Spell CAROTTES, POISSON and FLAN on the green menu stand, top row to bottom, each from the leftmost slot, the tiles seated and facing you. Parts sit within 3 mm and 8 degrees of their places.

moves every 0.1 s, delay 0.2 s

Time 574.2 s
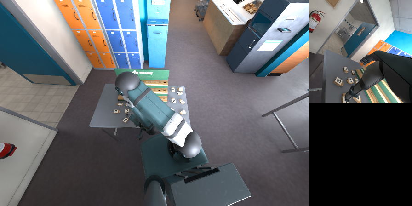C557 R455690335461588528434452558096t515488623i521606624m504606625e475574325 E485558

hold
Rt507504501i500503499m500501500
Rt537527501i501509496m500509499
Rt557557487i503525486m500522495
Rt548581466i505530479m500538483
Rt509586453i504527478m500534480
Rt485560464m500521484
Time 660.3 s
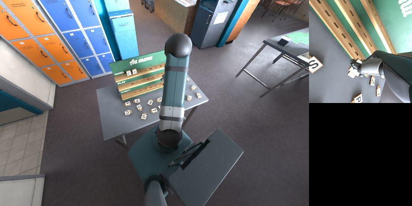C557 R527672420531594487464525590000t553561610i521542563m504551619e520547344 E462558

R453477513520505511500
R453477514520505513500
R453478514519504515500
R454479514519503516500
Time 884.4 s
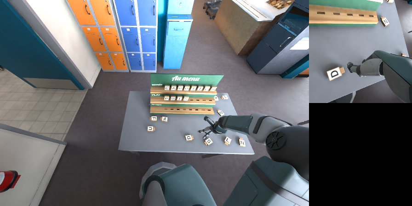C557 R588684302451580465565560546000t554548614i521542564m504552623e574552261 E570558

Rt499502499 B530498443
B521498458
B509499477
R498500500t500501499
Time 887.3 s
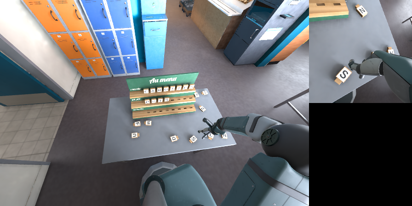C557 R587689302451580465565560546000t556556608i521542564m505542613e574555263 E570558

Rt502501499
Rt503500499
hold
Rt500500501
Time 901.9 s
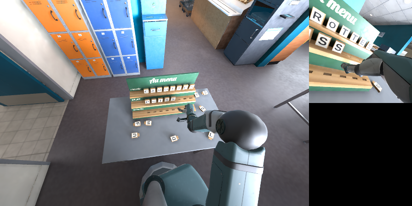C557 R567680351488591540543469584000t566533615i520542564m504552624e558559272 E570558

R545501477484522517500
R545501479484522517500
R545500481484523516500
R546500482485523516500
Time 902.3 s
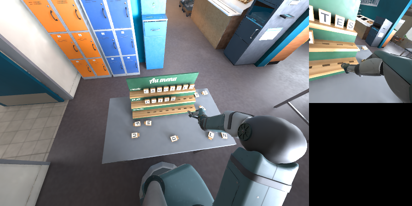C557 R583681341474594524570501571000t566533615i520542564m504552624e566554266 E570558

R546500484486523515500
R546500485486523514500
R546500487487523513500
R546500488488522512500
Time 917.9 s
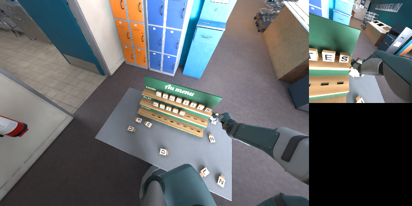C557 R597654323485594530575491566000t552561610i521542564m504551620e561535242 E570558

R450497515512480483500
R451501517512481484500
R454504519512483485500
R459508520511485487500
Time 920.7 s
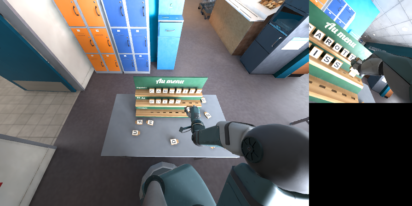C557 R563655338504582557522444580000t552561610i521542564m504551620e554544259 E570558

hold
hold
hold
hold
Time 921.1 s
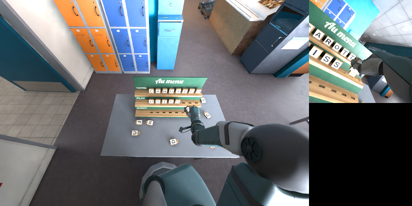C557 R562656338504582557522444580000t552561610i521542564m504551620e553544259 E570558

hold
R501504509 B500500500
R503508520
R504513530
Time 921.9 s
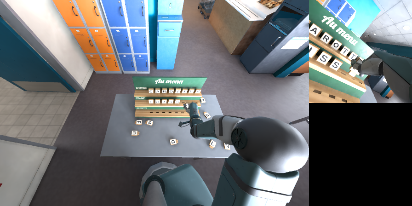C557 R564661351504582557522444580000t552561610i521542564m504551620e554553268 E570558

R502508520
R501503510
R501500503
hold
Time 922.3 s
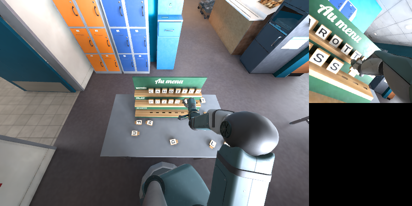C557 R565665362504582557521444580000t552561610i521542564m504551620e555558272 E570558

hold
hold
hold
R500500500
R499500500
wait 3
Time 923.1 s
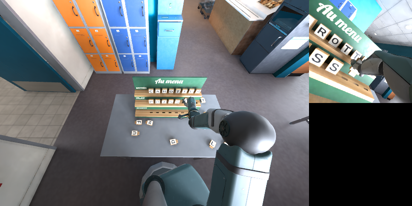C557 R565666362504582557521444580000t552561610i521542564m504551620e555558273 E570558

R498504502494500503500
R495508504488501506500
R495508508485501507500
R497507510486501505500
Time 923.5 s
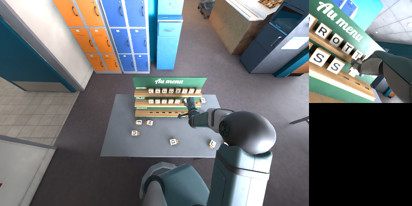C557 R564668363500587550524452584000t552561610i521542564m504551620e554558272 E570558

R500506510489501503500
R502507508493501502500
R504507507
R504506506
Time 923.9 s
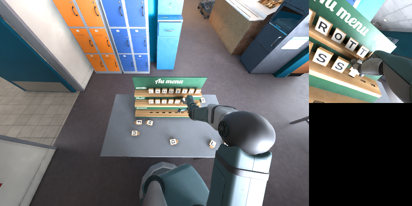C557 R563671366496593535527467590000t552561610i521542564m504551620e554558273 E570558

R503504505
R503503504
R502503502
R502503502500500500500
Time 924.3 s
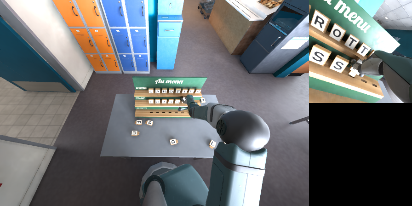C557 R565673369496594535528468590000t552561610i521542564m504551620e555561274 E570558

R502502502
R502502502
R501502500504500499500
R501502498508499498500
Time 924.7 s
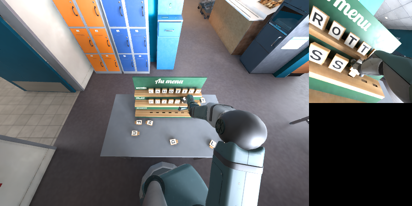C557 R565674370496594535528468590000t552561610i521542564m504551619e555562275 E570558

R500503496511499496500
R499503495512499495500
R499503496509499497500
hold
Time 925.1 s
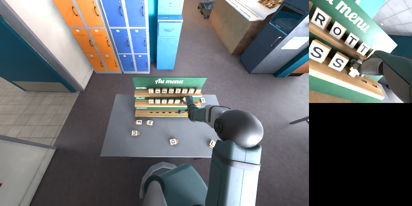C557 R566675369500588547525454585000t553561610i521542564m504550619e555565277 E570558

hold
hold
R499502499505499497500
R498504497509498494500
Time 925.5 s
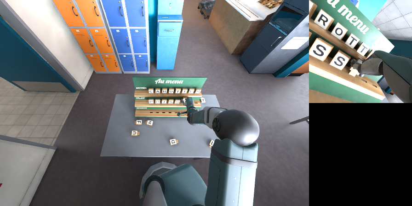C557 R565675368501586550524451584000t553561610i521542564m504551619e555566278 E570558

R498505496510498494500
R498506496509498494500
R499505497507499495500
R499504498504499497500
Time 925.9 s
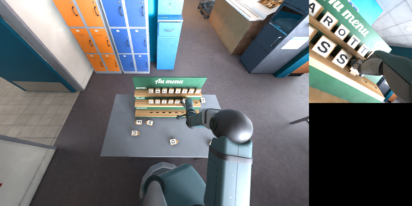C557 R565677368506579561517439577000t552561610i521542564m504551619e556571281 E570558

hold
hold
hold
Rt506491503m501499501
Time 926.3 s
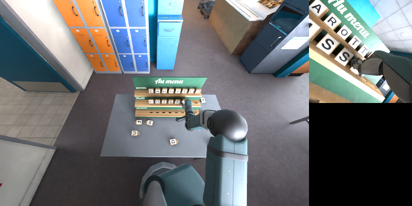C557 R565677367508577564515436575000t552561610i521542564m504551620e556573282 E570558

Rt505490504m501498500
Rt503489505m501497500
Rt503489504m500498500
Rt502489504
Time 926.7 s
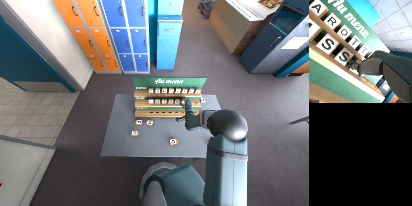C557 R565677367508577564515436575000t557553613i521542564m505550620e555573282 E570558

Rt503489503m499501502
Rt505489502m499504502
Rt507491500m499505503
Rt506493499m500502501
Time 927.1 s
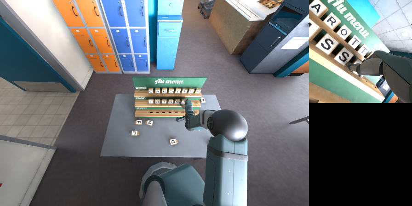C557 R565677367508577564515436575000t556544618i521542564m504550622e555573282 E570558

Rt505496498
R498501499t504496499
Rm500499499
R499500497t507492499
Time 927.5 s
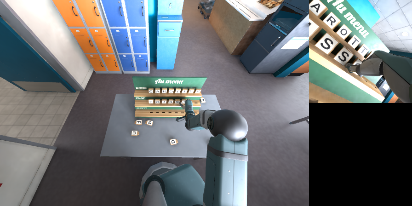C557 R565677367508577564515436575000t557542617i521542564m504552623e556573282 E570558

R500501488498501503500t507491498
R501502479496503509500t506493498
R504507473493507517500t500496500
R507512472489510524500t497500500
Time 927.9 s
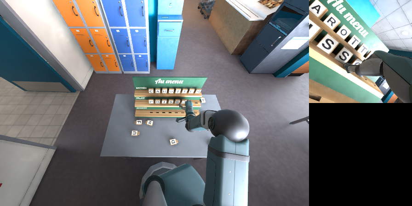C557 R565678363505579562520439576000t563536615i521542564m504553622e556570280 E570558

R507518473487513529500t500501499m501496499
R505514476487516531500t502501498
R503512477487517530500t503501498m500500501
R501510479487518529500
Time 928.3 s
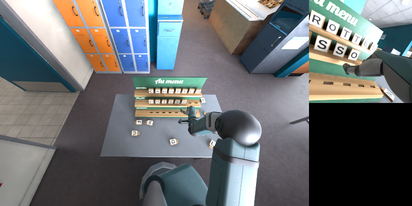C557 R566684351482585550553466577000t563536614i521542564m505551622e558566277 E570558

R500508481486520528500t501500500
R498505482486521527500
R497501484486522526500
R497499486486524524500
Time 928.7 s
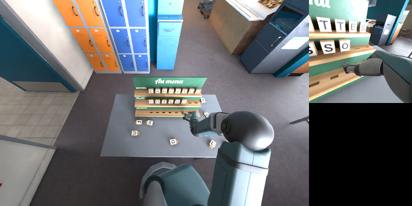C557 R565687343460581542579507561000t565536613i521542564m504552623e559561274 E570558

R497497489486525523500
R497495492486525521500
R498493495486526519500
R498493496485527517500
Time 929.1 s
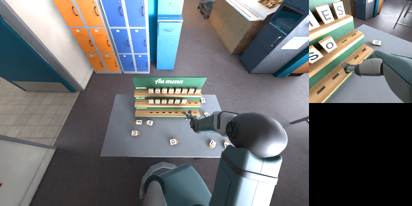C557 R563686338449574544586544526000t565536614i521542564m504552623e557556270 E570558

R499492500485528516500
R500493503485529514500
R502494506485529512500
R503496507485529509500
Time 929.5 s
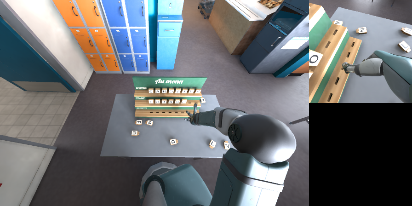C557 R562683338451572550574564481000t565536614i521542564m504552623e556553268 E570558

R504498509486527507500
R504501510487525505500
R504504509490520503500
R503507506493514502500
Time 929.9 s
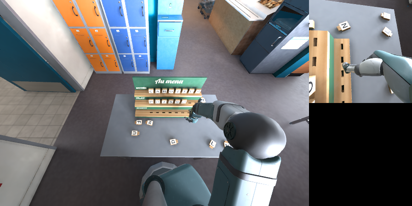C557 R564682342463577552551564442000t565536614i521542564m504552623e555557271 E570558

R502505503496507501500
hold
hold
hold
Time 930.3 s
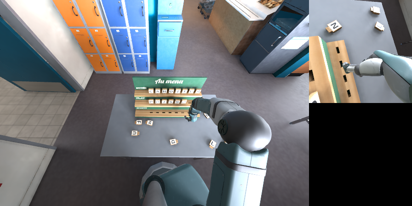C557 R565684343468580551542560432000t565536614i521542564m504552623e556561274 E570558

B504500495
B516500482
B530499467
R505501500 B536499461
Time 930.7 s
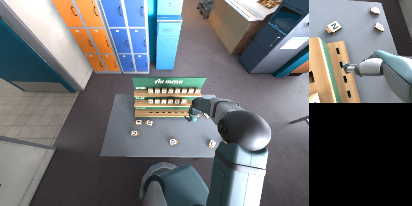C557 R566684344469580551542560432000t565536614i521542564m504552623e557561275 E570558

B529499469
B514500485
R495498499
hold
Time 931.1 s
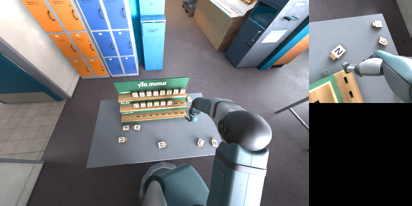C557 R565684343468580551542560432000t565536614i521542564m504552623e555561274 E570558

hold
R502501500
hold
hold
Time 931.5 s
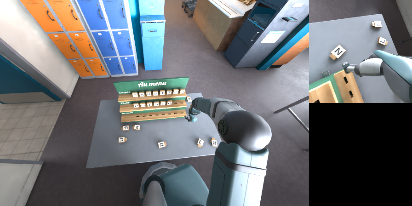C557 R565684343468580551542560432000t565536614i521542564m504552623e555561274 E570558

hold
hold
R503505507
R505510515
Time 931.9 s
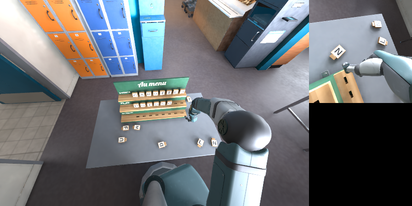C557 R565684343468580551542560432000t565536614i521542564m504552623e556561274 E570558

R506513518
R505511516500501500500
R503506509
hold
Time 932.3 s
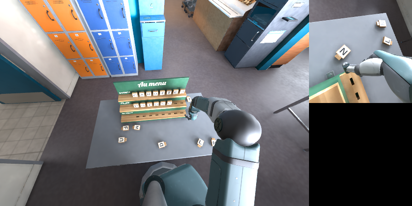C557 R567689350468580551542560432000t565536614i521542564m504552623e557568278 E570558

hold
hold
Rt510492495m500493495
Rt509491497
Rt503508497m501494495
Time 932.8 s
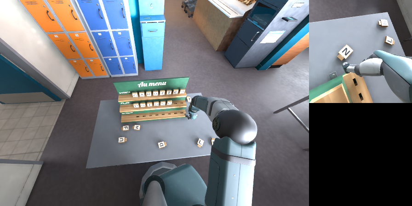C557 R568689351469580551541560432000t565536613i521542564m504552623e557568279 E570558

Rt496517499m501496496
Rt496515499m500497496
Rm500498496
Rt499503500m500499496
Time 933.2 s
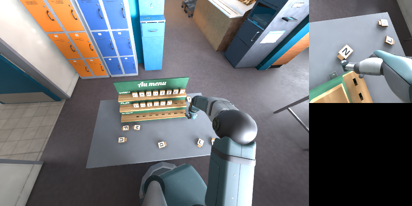C557 R568689351469580551541560432000t570542610i521542564m505543616e557568279 E570558

Rt499502500
Rt499502500
hold
Rt500502500
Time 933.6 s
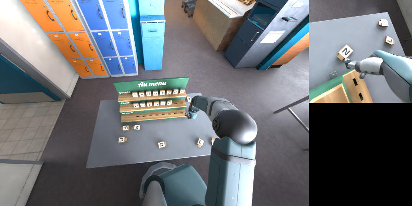C557 R568689351469580551541560432000t568547610i521542564m505542612e557568279 E570558

hold
R501500500t501498500
R509501502t501496500
R518503504500499500500t501497500
R526506506t500499500
R529508506500499500500t500501500
